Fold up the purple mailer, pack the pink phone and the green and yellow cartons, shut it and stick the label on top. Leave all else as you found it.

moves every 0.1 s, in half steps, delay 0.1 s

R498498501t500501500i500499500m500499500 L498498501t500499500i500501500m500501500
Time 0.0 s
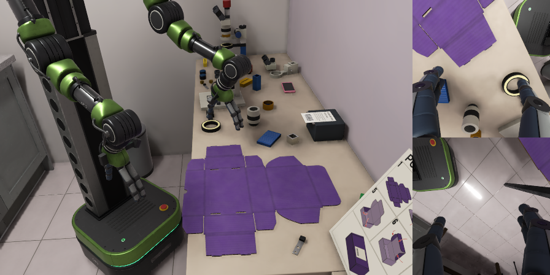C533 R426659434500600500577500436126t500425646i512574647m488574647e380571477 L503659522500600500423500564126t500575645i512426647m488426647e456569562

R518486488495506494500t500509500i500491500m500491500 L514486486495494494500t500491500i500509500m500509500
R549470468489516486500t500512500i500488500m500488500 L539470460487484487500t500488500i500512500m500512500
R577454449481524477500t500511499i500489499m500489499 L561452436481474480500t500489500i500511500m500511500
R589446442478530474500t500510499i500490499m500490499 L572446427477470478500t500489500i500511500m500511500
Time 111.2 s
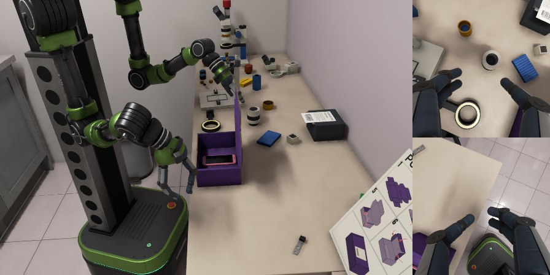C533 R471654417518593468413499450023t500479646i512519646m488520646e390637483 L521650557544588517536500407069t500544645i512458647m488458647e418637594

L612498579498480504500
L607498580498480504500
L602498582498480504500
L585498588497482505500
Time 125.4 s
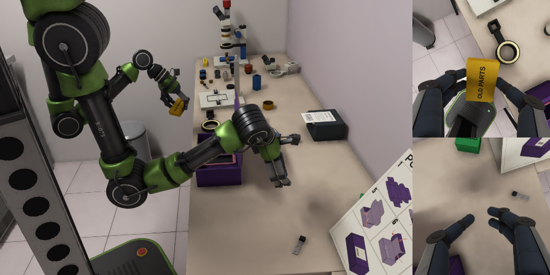C533 R542654426536593492480499402023t500479646i512519646m488520646e439637409 L461651541518594531586501449046t500532645i512469647m488469646e366637499

L569504389480504511500
L569508389478504511500
L569510389479504509500
L569512391480506511500
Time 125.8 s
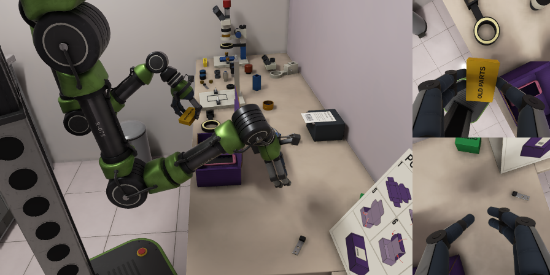C533 R542654426536593492480499402023t500479646i512519646m488520646e439637409 L473652522511597520585501447046t500532645i512469647m488469646e376637504

L569512391480506511500
L569514391480504511500
L569514391480504511500
L565514397480504511500
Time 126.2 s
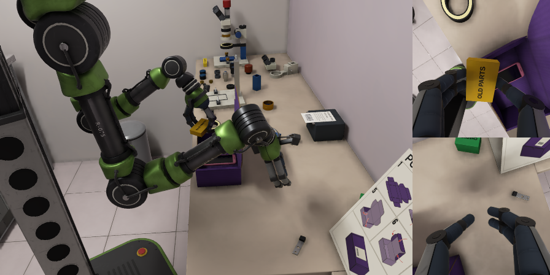C533 R542654426536593492480499402023t500479646i512519646m488520646e439637409 L485654503505599509583501445046t500532645i512469647m488469646e389636505

L544508427
L522504461
L504500489497500500500
hold
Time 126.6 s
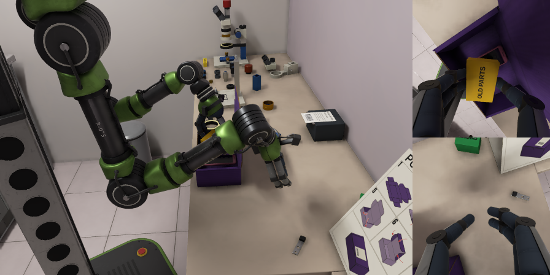C533 R542654426536593492480499402023t500479646i512519646m488520646e439637409 L493656489500600501582501443046t500532645i512469647m488469646e399634503

hold
hold
hold
hold
L497498503
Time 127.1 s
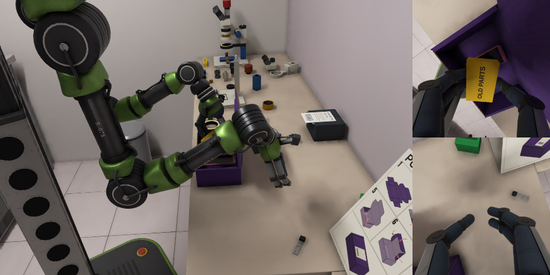C533 R542654426536593492480499402023t500479646i512519646m488520646e439637409 L493656489500600500582500443046t500532645i512469647m488469646e399634503

hold
hold
hold
L513516503
L525536505
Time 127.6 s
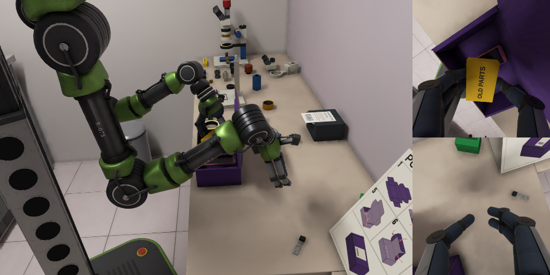C533 R542654426536593492480499402023t500479646i512519646m488520646e439637409 L493656489500600500582500443046t500532645i512469647m488469646e399634503

L527564504
L515582503
L506590501
L498582501t500494499i500506499m500506499
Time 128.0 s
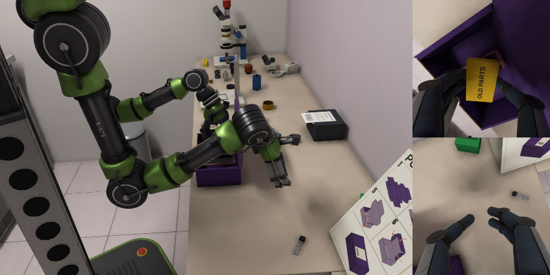C533 R542654426536593492480499402023t500479646i512519646m488520646e439637409 L497665490500600500582500443046t500532645i512469647m488469646e400634503

L496554501t500498500i500502500m500502500
L497526500t500501500i500499500m500499500
Lt500502500i500498500m500498500
Lt500503500i500497500m500497500
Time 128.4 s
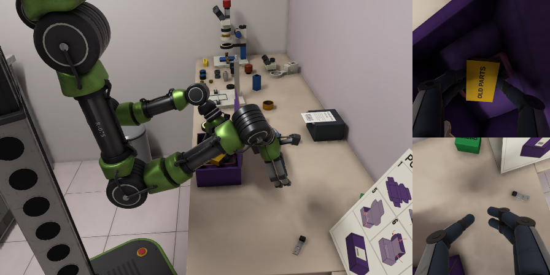C533 R542654426536593492480499402023t500479646i512519646m488520646e439637409 L497676490500600500582500443048t500533645i512468647m488468647e398634503

Lt500504500i500496500m500496500
Lt500504500i500496500m500496500
Lt500503500
Lt500502500i500498500m500498500
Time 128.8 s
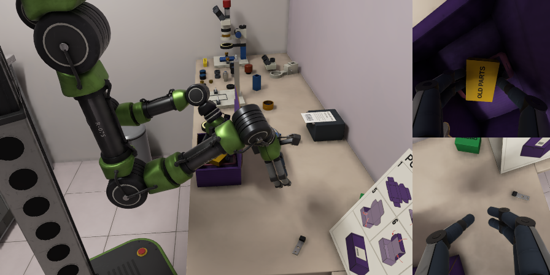C533 R542654426536593492480499402023t500479646i512519646m488520646e439637409 L497676490500600500582500443057t500537645i512464647m488464647e398634503

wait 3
R527498501500504500500t500491500i500509500m500508500 L494456499511500491500
R557498500500508500500t500483500i500517500m500517500 L489414499521500485500
R584498501500512500500t500476500i500524500m500524500 L487390503529502479500
R589500501500512500500t500474500i500527500m500527500 L486396511531504477500i500501500
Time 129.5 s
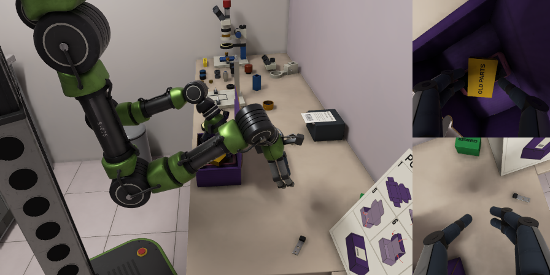C533 R546654426536593491478499402038t500472646i512527646m488527647e443636409 L497670490504600505582500443059t500539645i512463647m488463647e396635502

R589500501500514500500t500479500i500522500m500522500 L491416530531506475500
R589498501500514497500 L494434549531508475500
R587498501500514497500t500494499 L495456569530512473500
R587498501500512497500 L495470585530516473500
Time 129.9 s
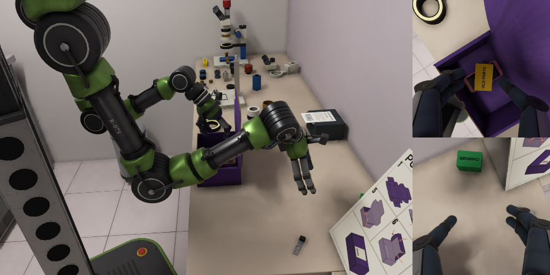C533 R562654426535593489470499404092t500445646i512554647m488554647e456634410 L496655494518596522580498441059t500539645i512463647m488463647e393635502

R588498500499512498500 L497478593530518470500
R589498501500512500500 L498480598530520470500
R589498501500514500500 L498482598530520470500
R587496501500514497500 L498482598531518472500
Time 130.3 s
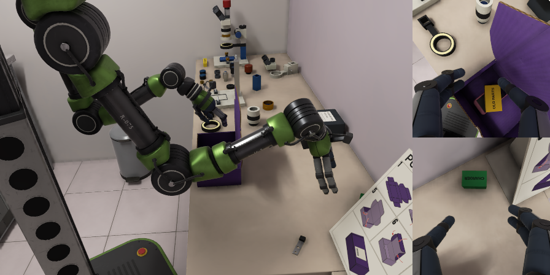C533 R577654426534593486463499407096t500443645i512556647m488556647e469629412 L496650509536586535574496432059t500539645i512463647m488463647e384637504

R584496501500512497500 L498482598530518470500
R577498502500510497500 L498482598530518470500
R568498501502510499500 L499482599530518470500
R558498501500508500500 L500482594530518470500
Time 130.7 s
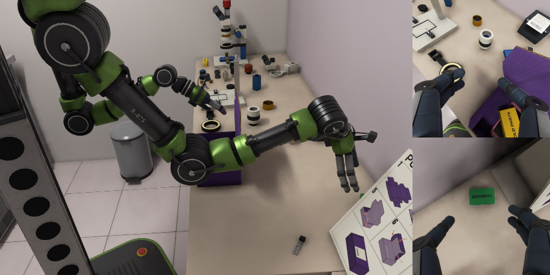C533 R592654426533593484456500410096t500443645i512556647m488556647e481622413 L497647526554572543565497424059t500539645i512463647m488463647e375637504

R538496499499506498500 L498488567522512479500
L498492535
hold
hold
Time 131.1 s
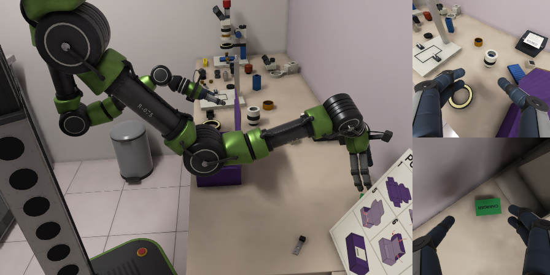C533 R600654426533593482453499412096t500443645i512556647m488556647e488618414 L497645539566558547558499419059t500539645i512463647m488463647e371637502

hold
L497500500
hold
hold
L497500500
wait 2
R502530483500498500500t500503500i500498500m500499500 L497500500
R507564468t500507500i500496500m500496500
